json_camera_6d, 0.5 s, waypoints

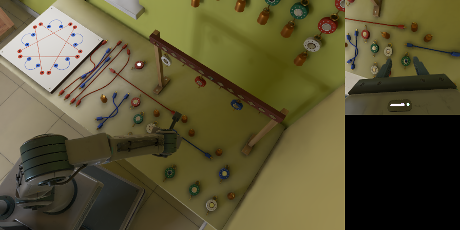R -26 78 1049, -2 -3 100, 93 36 3, 58. Base. Camera 1131, -1 -36 -93
{"arm": {"position": [-0.026, 0.078, 1.049], "rotation": [0.363, -0.932, -0.017, 0.932, 0.362, 0.028], "gripper": 0.058}, "base": [0.000, 0.000, 0.000]}

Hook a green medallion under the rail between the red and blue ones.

{"arm": {"position": [-0.038, 0.118, 1.123], "rotation": [0.516, -0.801, 0.305, 0.857, 0.479, -0.191], "gripper": 0.058}, "base": [0.000, 0.000, 0.000]}
